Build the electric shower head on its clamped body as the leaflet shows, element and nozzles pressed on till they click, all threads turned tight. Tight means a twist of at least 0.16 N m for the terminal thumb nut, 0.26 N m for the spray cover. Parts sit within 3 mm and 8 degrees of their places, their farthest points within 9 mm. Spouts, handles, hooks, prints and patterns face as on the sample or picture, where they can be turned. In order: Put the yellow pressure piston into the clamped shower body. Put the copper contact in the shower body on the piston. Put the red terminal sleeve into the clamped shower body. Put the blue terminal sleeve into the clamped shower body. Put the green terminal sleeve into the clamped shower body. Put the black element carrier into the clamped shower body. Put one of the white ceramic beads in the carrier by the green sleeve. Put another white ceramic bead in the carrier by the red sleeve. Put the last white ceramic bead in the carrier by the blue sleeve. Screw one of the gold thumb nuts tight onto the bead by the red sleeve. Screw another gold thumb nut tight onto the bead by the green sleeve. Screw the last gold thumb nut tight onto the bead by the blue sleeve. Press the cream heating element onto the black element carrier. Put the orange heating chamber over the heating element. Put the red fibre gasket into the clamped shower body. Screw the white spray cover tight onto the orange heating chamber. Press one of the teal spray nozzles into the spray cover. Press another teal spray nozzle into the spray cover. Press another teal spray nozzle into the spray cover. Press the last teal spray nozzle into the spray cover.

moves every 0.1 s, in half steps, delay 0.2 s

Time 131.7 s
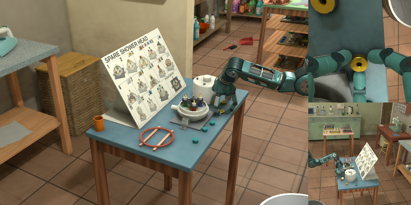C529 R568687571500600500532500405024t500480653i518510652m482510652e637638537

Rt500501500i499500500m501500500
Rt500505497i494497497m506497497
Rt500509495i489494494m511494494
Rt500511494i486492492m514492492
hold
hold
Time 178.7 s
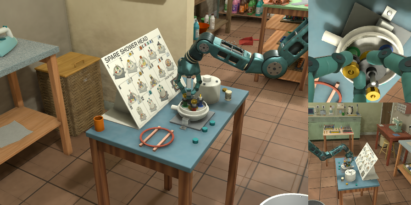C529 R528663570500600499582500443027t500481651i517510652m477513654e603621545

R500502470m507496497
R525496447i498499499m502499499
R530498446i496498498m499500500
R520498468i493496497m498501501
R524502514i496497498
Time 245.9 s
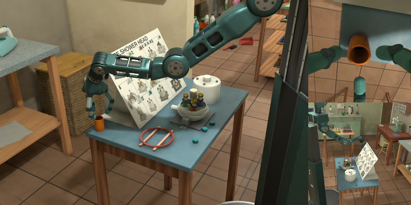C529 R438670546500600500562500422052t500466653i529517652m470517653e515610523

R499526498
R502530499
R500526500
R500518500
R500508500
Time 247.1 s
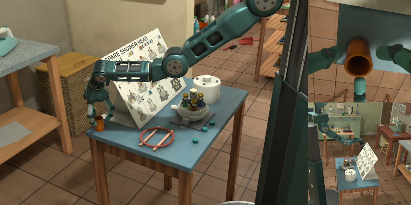C529 R438677546500600500562500422047t500468653i528516652m472516653e514610523

Rt500505500i496498500m505497500
Rt500505500i496498500m505497500
Rt500501500i499499500m502499500
Rt500504498i495497498m506497497
Rt500508496i490494495m511494494
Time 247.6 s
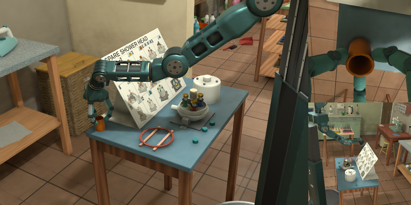C529 R438677546500600500562500422036t500474653i524514653m478513653e514610523

Rt500512495i486492493m515492492
Rt500511496m514492494
hold
Ri487493495
hold
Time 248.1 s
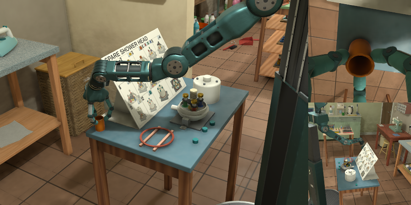C529 R438677546500600500562500422033t500475652i522513652m479512652e514610523

hold
R500490500
R499478496499498498500
R500474482499492498500
R502476462500488497500
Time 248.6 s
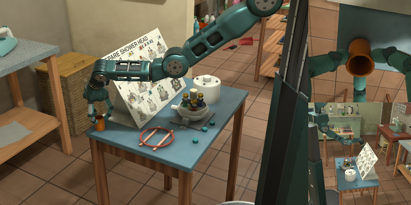C529 R438675545500600500563500422033t500475652i522513652m479512652e514610523

R512478437503492497500
R522474427504498499500
R543470440503508500500
R564466467500520500500
R585466499498530501500
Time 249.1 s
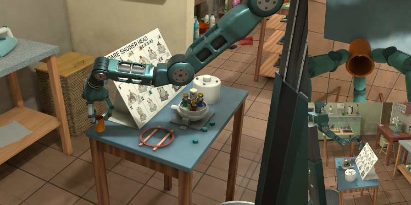C529 R443668531501600502565501424033t500475652i522513652m479512652e520617515

R596464521496534501500
R602468531496534501500
R600470538499532498500
R594480552500530497500
R582488567499526496500
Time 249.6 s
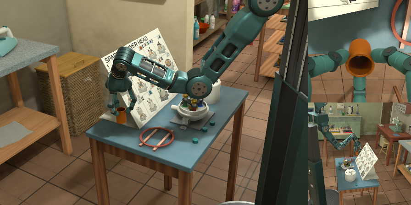C529 R467659535499600500541501409033t500475652i522513652m479512652e536629516

R566496572497522497500
R548502569499518498500
R531504552502512499500
R518504534502508499500
R507502515
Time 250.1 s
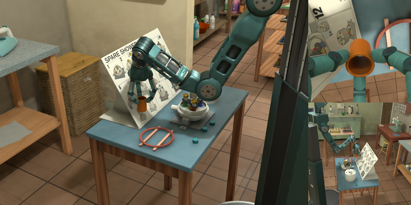C529 R483658551500600499524499403033t500475652i522513652m479512652e544632522

hold
R500500500502500499500
hold
hold
R500498500
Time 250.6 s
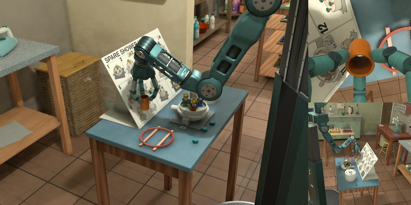C529 R484658553500600500522500402033t500475652i522513652m479512652e544633522

R500490500e500490500
R500474500e500474500
R500458500e500460500
R500448500e498454501
R500446500e496454501
R500454500e498458501
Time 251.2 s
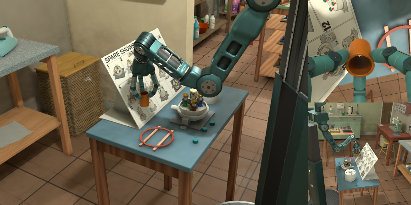C529 R484652553500600500522500402033t500475652i522513652m479512652e544625523

R500460500e500460500
R500470500e504462499
R500484500e507474499
hold
hold
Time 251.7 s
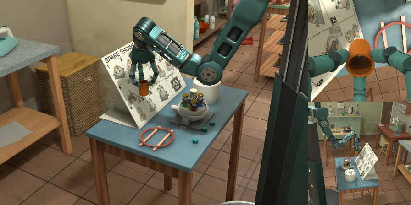C529 R484641553500600500522500402033t500475652i522513652m479512652e544615523

hold
hold
hold
B492500500
B479500500
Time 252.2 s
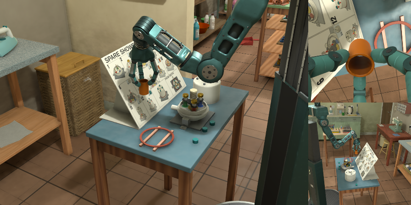C529 R484641553500600500522500402033t500475652i522513652m479512652e544615523

B463500500
B452500500
R514494501500500503500 B445500500
B444500500
B449500500
